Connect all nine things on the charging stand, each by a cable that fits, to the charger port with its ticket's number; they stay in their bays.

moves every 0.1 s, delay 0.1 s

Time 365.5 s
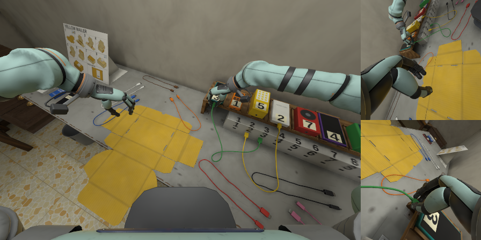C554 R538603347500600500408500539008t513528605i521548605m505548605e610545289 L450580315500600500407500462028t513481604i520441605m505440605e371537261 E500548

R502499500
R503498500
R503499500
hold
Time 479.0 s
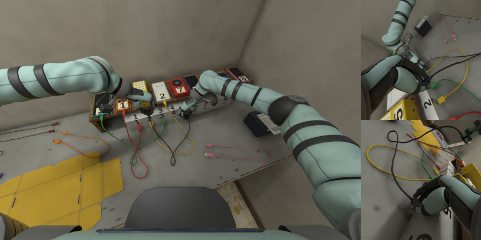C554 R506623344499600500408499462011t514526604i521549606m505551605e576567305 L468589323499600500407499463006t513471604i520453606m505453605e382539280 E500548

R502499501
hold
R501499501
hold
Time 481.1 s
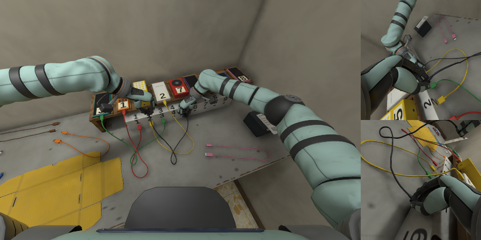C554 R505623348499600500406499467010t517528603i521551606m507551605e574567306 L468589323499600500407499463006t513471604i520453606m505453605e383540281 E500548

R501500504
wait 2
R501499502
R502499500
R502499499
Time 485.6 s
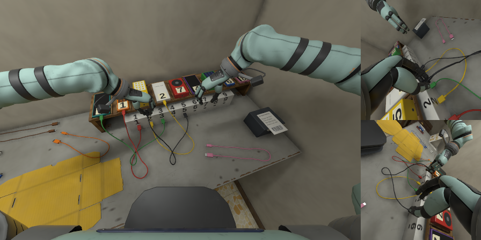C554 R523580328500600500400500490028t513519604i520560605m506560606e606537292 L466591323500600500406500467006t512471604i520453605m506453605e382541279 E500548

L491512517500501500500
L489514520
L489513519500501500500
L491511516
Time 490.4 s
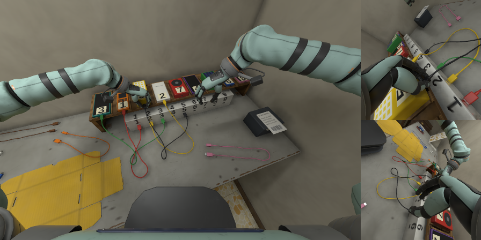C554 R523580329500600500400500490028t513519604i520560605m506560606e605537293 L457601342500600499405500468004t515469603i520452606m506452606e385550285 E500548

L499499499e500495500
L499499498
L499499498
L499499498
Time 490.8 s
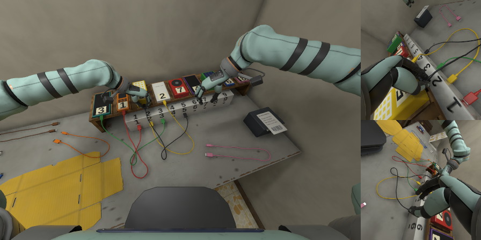C554 R523580329500600500400500490028t513519604i520560605m506560606e605537292 L458601341500600500405500468004t514469603i520452606m506452606e385549284 E500548

Lt502468481i496521490
hold
hold
Lt500482493i498511496m498511495
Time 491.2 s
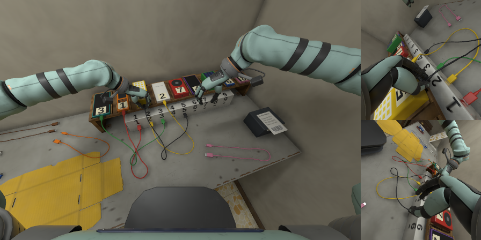C554 R523580328500600500400500490028t513519604i520560605m506560606e606537292 L458601341500600500405500467004t513469603i520452606m506452606e385548283 E500548

Lt501500500i499500500m500501500
Lt500501500i499499500m500499500
Lt500501500i499498500m501499500
Lt500501499i499498499m501498499
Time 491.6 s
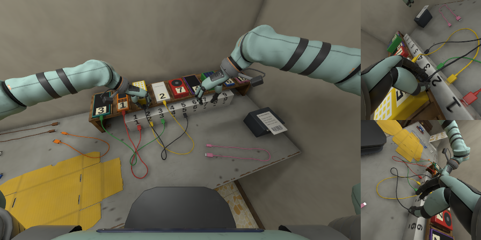C554 R523580328500600500400500490028t513519604i520560605m506560606e606537292 L458601341500600500405500467008t514471604i520450606m506450606e385548283 E500548

Lt500502499i500498499m500498499
Lt500509500i500491499m500491499
Lt499510501i500491500m499490499
Lt499507501i500493500m500493500
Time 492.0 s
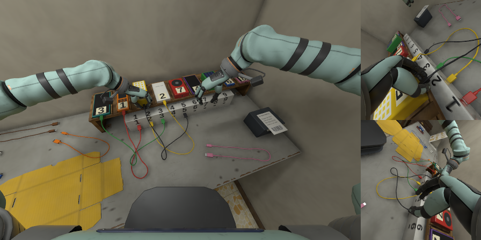C554 R523580328500600500400500490028t513519604i520560605m506560606e606537292 L458601341500600500405500467019t513476603i520445605m506445605e385548283 E500548

hold
hold
hold
Lm499501500
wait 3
L502489494
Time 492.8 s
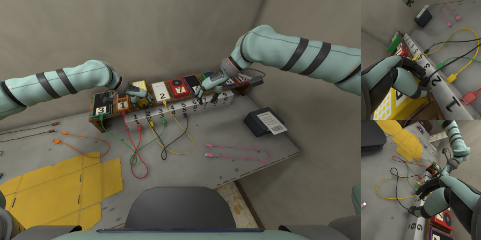C554 R523580328500600500400500490028t513519604i520560605m506560606e606537292 L458601341500600500405500467028t513481604i520440605m505441605e385548283 E500548

L505473485
L507465476
L507467470500501500500
L503470467500503500500
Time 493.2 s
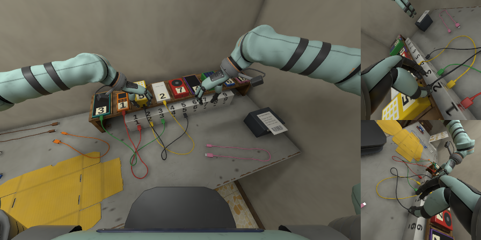C554 R523580328500600500400500490028t513519604i520560605m506560606e606537292 L459592335500600500406500467028t512481604i520440605m505441605e383543281 E500548

L498470467499506500500
L496477475499506500500
L498488488
L500496497499501500500
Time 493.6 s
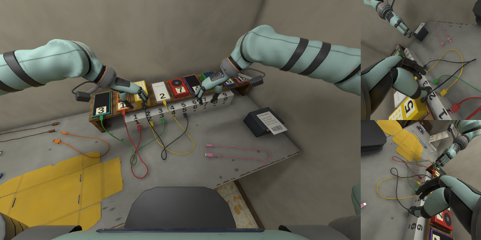C554 R523580328500600500400500490028t513519604i520560605m506560606e606537292 L459580323500600501404500473028t512481604i520440605m505441605e378536274 E500548

hold
hold
R501501495500496500500t500499500i500501500m500501500 L502501499500499500500t500499500i500501500m500501500
R502504491500491500500 L503502499500497500500t501492499i500504499m500504499
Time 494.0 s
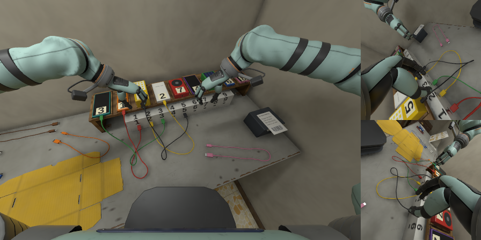C554 R523580328500600500400500490028t513519604i520560605m506560606e606537292 L459580322500600500403500474028t512481604i520440605m505441605e378536274 E500548

R503506488500486500500 L505503499500495500500t500498500i500501500m500501500
R503508486500483500500 L506505499500494500500t501491498i500505499m500504498
R503510486500483500500 L506505500500493500500t500503501i500499501m500498501
R502510485500482500500 L506505500500493500500
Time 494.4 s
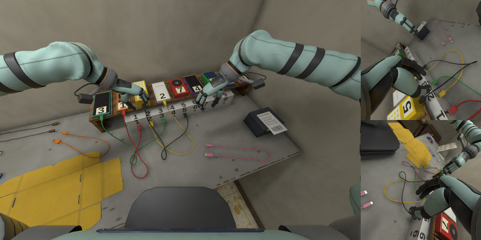C554 R524584323500600500405500468030t513518604i520561605m506560606e605541293 L461582322500600499406500466018t513475603i520444605m505444604e379536275 E500548

R502509485500482500500 L506505500500494500500
R503508485500483500500 L506505500501494500500i500499500m500499500
R503509485499483500500 L506505499501493500500
R503509485500482499500 L506505499500493500500
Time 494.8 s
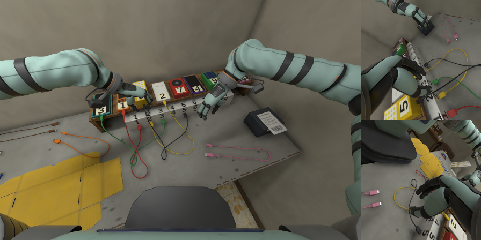C554 R525588318500600500416500446030t513518604i520561605m506560606e605544293 L464585323500600500409500458025t513479604i520442606m505441606e380537276 E500548

R503509485500482499500 L505505500500494500500
R502510485500482500500 L505505500500494500500
R502510485500482500500 L506505500500493500500
R503509485500483500500 L506505500501493500500
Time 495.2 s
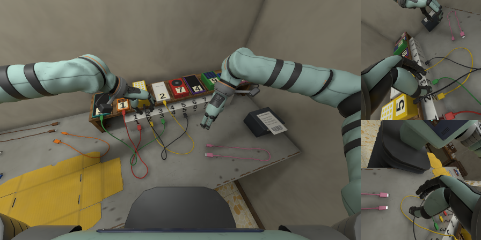C554 R526593311500600500434500425030t513518604i520561605m506560606e602548295 L466588323500600499414499449025t513479605i520441605m505441605e381537278 E500548

R503510485500483500500e494503504 L506505499501494500500
R503511485500483499500 L506505499500494500500
R503513485500482499500 L506505500500494500500e504501506
R502515485500482500500 L505506500500493500500e507499507
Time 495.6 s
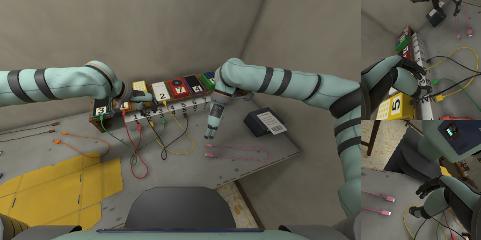C554 R528598305500600500457500410030t513518604i520561605m506560606e600550297 L469591324500600499420500440025t513479605i520441605m505441605e383539281 E500548

R502521485500483500500 L505506500500493500500e505501506
R503525485500483500500 L506504500500494500500e506504507
R503525488500485500500 L505504499500495500500
R502521490500489500500 L504503499501496500500
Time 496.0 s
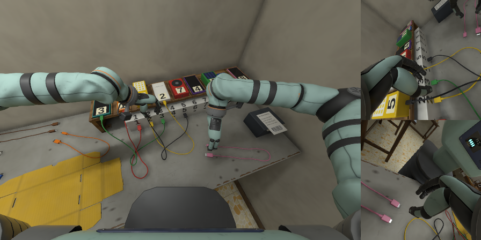C554 R529609298500600500486500401030t513518604i520561605m506560606e596557298 L471594324500600499427499432025t513479605i520441605m505441605e386539284 E500548

R501512494
R500503497500499499500 L501499499
hold
R500498499500500500500
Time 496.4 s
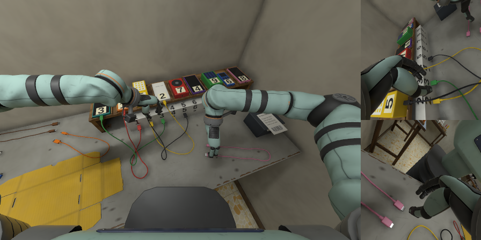C554 R529614296500600500493500400030t513518604i520561605m506560606e596560298 L472595324500600500429500430025t513479605i520441605m505441605e386540284 E500548

R501499500
R503506499
R505513498
R506519498500501501500
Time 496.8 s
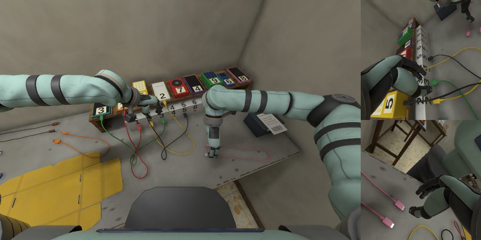C554 R530615296500600500493500400030t513518604i520561605m506560606e596561298 L472595324500600500429500430025t513479605i520441605m505441605e386540284 E500548

R507522498
R506520498
R504516498
R503513498
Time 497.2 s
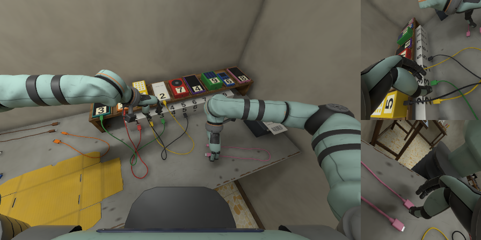C554 R532625296499600500492499400030t513518604i520561605m506560606e597567296 L472595324500600500429500430025t513479605i520441605m505441605e386540284 E500548

R501510499
R500508499
R500505499
R500502499
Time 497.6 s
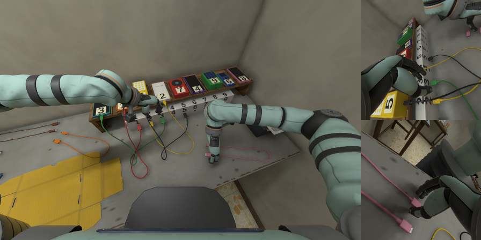C554 R533630296500600500492500400030t513518604i520561605m506560606e597571294 L472595324500600500429500430025t513479605i520441605m505441605e386540284 E500548

hold
hold
Rt500502500i500498500m500497500
Rt500504500i500495500m500495500
Rt500504500m500494500
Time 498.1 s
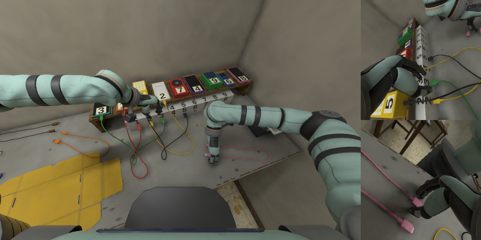C554 R533631296500600500492500400028t513519604i520560605m506559605e597571294 L472595324500600500429500430025t513479605i520441605m505441605e386540284 E500548

Rt500504500i500495500m500494500
Rt500504500i500495500m500494500
Ri500495500m500494500
Rt500503500i500495500m500494500
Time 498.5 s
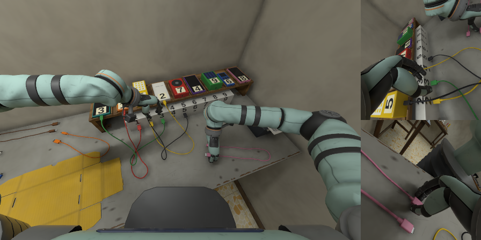C554 R533631296500600500492500400016t513524604i520554605m506552606e597571294 L472595324500600500429500430025t513479605i520441605m505441605e386540284 E500548

Rt500499500i500495500m500499500
Ri500495500
Rt500506498i499498499m499496498
Rt501515496i499496498m499492497
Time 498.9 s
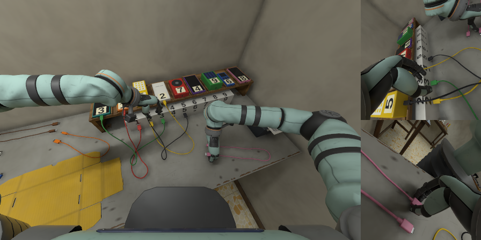C554 R533631296500600500492500400015t513522605i521549606m506550606e597571294 L472595324500600500429500430025t513479605i520441605m505441605e386540284 E500548

Rt502523492i498492496m499489495
Rt502523492i498491496
Rm500489495
Rt502521493
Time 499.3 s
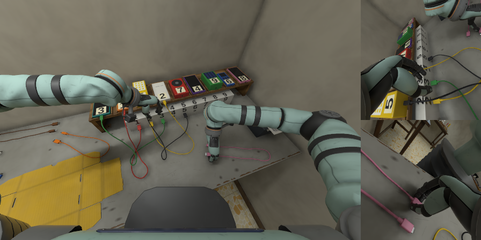C554 R533631296500600500492500400011t513525604i520550605m505549605e597571294 L472595324500600500429500430025t513479605i520441605m505441605e386540284 E500548

hold
hold
R501487499 L512500495500495500500
R503475500501502500500 L525502492500490500500
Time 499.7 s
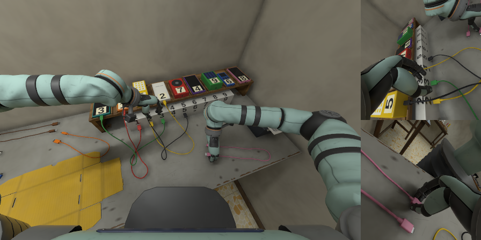C554 R533630296500600500492500400011t513525604i520550605m507549605e597571294 L473595324500600500430500429025t513479605i520441605m505441605e386540284 E500548

R511472504500507500500 L536503489500487500500
R519473509499512500500 L542503486500484500500
R524479512500515500500 L545503486500483500500
R525485513500516500500 L546504486500483500500
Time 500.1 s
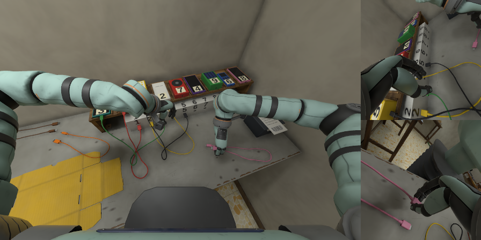C554 R540618300500600501476500403011t513525604i520550605m507549605e606561291 L492597319500600499449499414025t513479605i520441605m505441605e406542299 E500548

R524487513500516500500 L545504485501483500500
R524487513500516500500 L544504485501483500500
R524487512500516500500 L544505486500483500500
R523487512500516500500 L543508486500483499500
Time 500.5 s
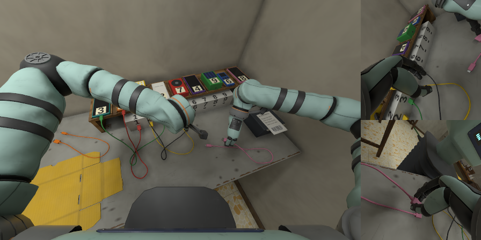C554 R550613305499600500455500411011t513525604i520550605m507549605e613556285 L509600314499600499470499405025t513479605i520441605m505441605e427540307 E500548

R523488513500516499500 L539517486501485499500
R522488512500516499500 L534525488501487499500
R519489510500513500500 L525526491500490499500
R514492508500510500500 L516522494500493499500
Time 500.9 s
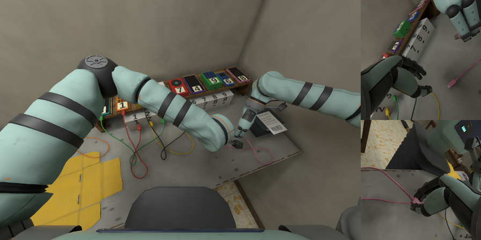C554 R560609311500600500434500424011t513525604i520550605m507549605e619551278 L526609309500600500492500400025t513480605i520441605m505441605e454541307 E500548

R506495504 L507512496
R500497500 L501503498500499499500
hold
R499498499
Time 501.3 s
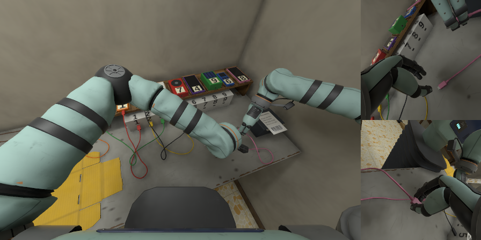C554 R563607313500600500430500429011t513525604i520550605m507549605e621550276 L529614308500600499497499400025t513480605i520441605m505441605e461545306 E500548

hold
hold
hold
R498499499 L498498500
Ri499492497m498488494
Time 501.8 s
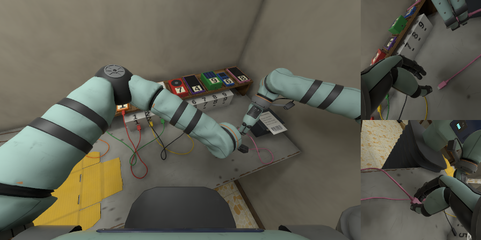C554 R563607313500600500430500429011t513525604i520550605m507549605e620550276 L529614308500600499497499400025t513480605i520441605m505441605e461545306 E500548

R498498499
hold
hold
L501506499501501501500
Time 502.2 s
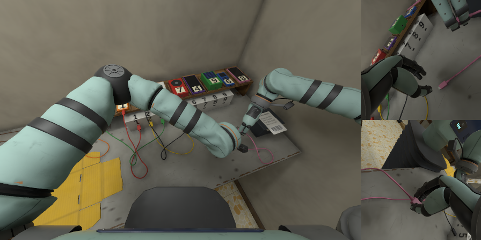C554 R563607313500600500430500429011t513525604i520550605m506549605e620550276 L529614308500600499497499400025t513480605i520441605m505441605e461545306 E500548

L504514499
L505518499500501500500
L506521499500502500500
L505520499
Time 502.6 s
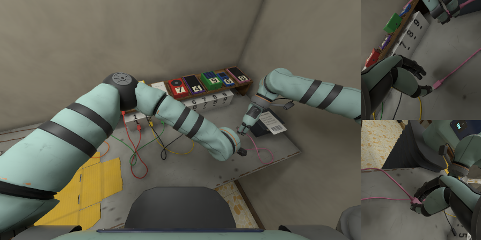C554 R563607313500600500430500429011t513525604i520550605m506549605e620550276 L531621308499600500495500400025t513480605i520441605m505441605e463550305 E500548

L503517499501502499500
L501513499
L500510498
L499507499
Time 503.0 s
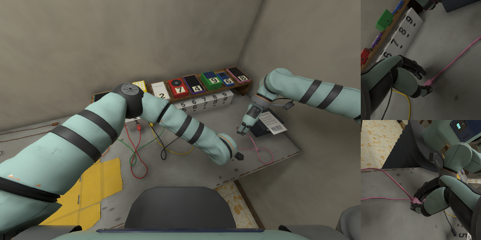C554 R562607313500600500430500429011t513525604i520550605m506549605e620550276 L533629308500600500493500400025t513480605i520441605m505441605e465556304 E500548

L499505499
L499502499
hold
hold
Lt500495500i500505500m500505500
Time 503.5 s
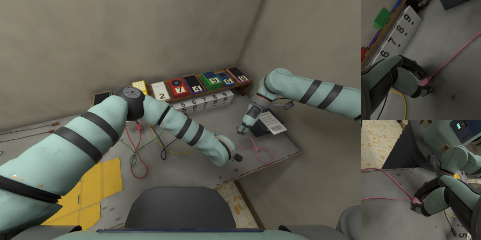C554 R563607313500600500430500429011t513525604i520550605m506549605e620550276 L533631308500600500493500400025t513479605i520441605m505441605e465558303 E500548

hold
Lt500494500i500506500m500505500
Lt500494500i500506500m500505500
Lt500494500i500506500m500505500
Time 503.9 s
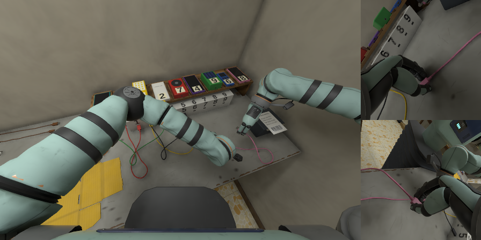C554 R563607313500600500430500429011t513525604i520550605m506549605e620550276 L533631308500600500493500400017t513476605i520447606m505446605e465558304 E500548

L499500500t500494500i500506500m500505500
Lt500493500i500506500m500505500
Lt500497499i500501500
Lt501490497i499504498m500503498
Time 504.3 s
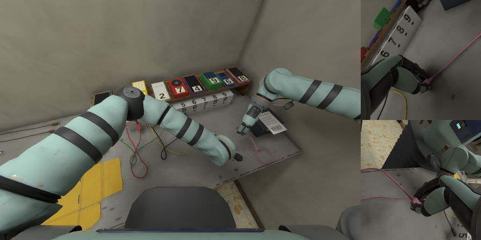C554 R563607313500600500430500429011t513525604i520550605m506549605e620550277 L533631308500600500493500400010t513474606i520452606m505451606e465558304 E500548

Lt501484495i498507497m500505497
Lt502479492i498509496m500507496
hold
Lt502480493
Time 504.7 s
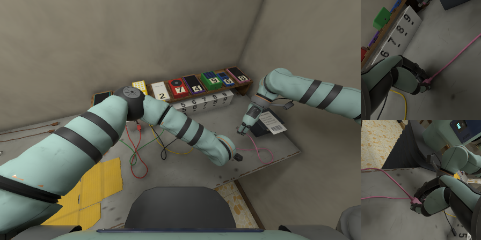C554 R563607313500600500430500429011t513525604i520550605m506549605e620550277 L533631308500600500493500400008t513473605i520453605m506452605e465558304 E500548

Lm499508496
hold
hold
R497490499500504500500t501521492i499493498 L498486499
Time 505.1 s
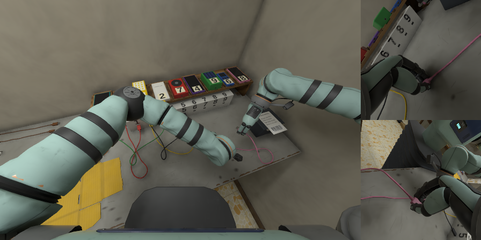C554 R563607313500600500430500429011t513525604i520550605m506549605e620550277 L533631308500600500493500400008t513473605i520453605m505452605e465558304 E500548

R494481499500508500500 L497471499
R490476498500512500500 L491460500500504500500
R488474497500514500500 L484453501500507500500
R487473497500515500500 L477452502500510500500
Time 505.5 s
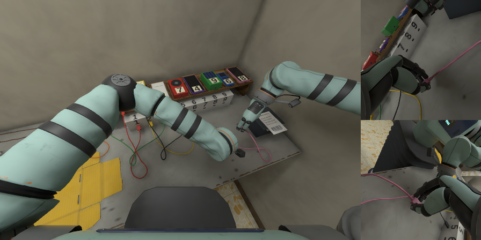C554 R559598313500600500419500442011t513526604i521550605m506549605e622545274 L529615308500600500488501401008t513472605i520452605m505452605e458547306 E500548

R486474497500516500500 L473453503500512501500
R487475498500516500500 L472454503500512501500
R487475498500515500500 L472454504499513500500
R486475497500515501500 L472454504499513500500
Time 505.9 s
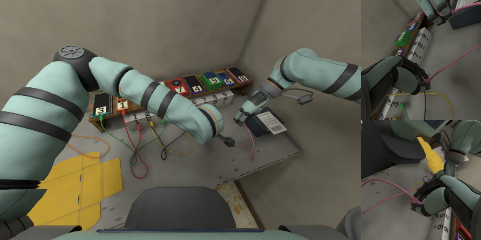C554 R554588312501600500408501461011t513526604i521550605m506549605e623541271 L519597310500600501471501404008t513472605i520452605m505452605e445537308 E500548

R485477497500516501500 L470456503500513501500
R483479497500516500500 L465461504500513501500e449492490
R480481496500515500500 L459468505500512500500e442500486
R477483496500515501500e498490501 L452478507499511500500
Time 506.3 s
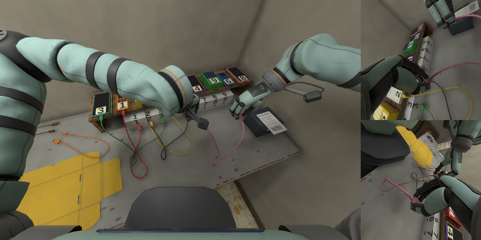C554 R547579311501600500401501484011t514526604i521550605m506549605e623536270 L505579312500600501453501412008t513472605i520452605m505452605e423529305 E500548

R475485497500516501500 L449485507499511501500
R474488496500516500500 L448488507500511501500
R473489495500516500500 L448490507500511500500
R473489496500515500500 L448490507500511500500
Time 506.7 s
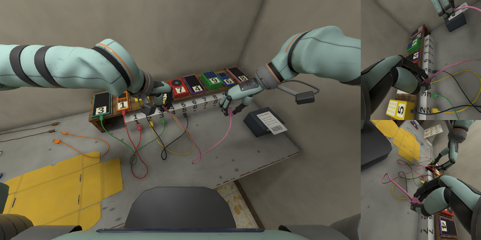C554 R535573310501600500401501512011t514526604i521550605m506549605e621531273 L480573316500600501437501422008t513472605i520452605m505452605e391532288 E500548

R474490496500515501500 L449490507500510501500
R477491496500513501500 L457491506499508501500
R483493496500510500500 L468493504499506500500
R492495498 L483496502500504500500
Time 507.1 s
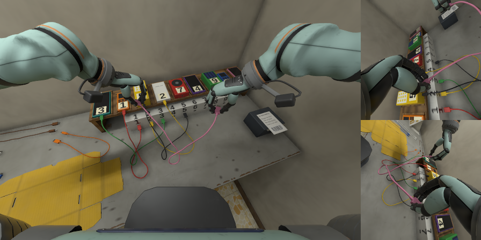C554 R525569309501600500405501531011t514526604i521550605m506549605e617527278 L462569318501600500427501431008t513472605i520452605m505452605e378533272 E500548

L495498500
R501499499500500501500
hold
hold
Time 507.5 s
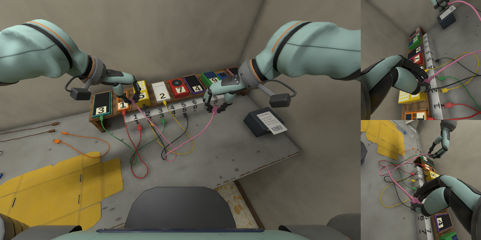C554 R525569309500600500405500532011t514526604i521550605m506549605e616527279 L460569319500600500426500432008t513472605i520452605m505452605e377533271 E500548

hold
hold
hold
hold
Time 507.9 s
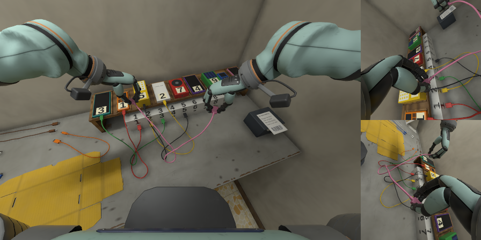C554 R525569309500600500405500532011t514526604i521550605m506549605e616527279 L460569319500600500426500432008t513472605i520452605m505452605e377533271 E500548

hold
hold
hold
B501498501
B503491502
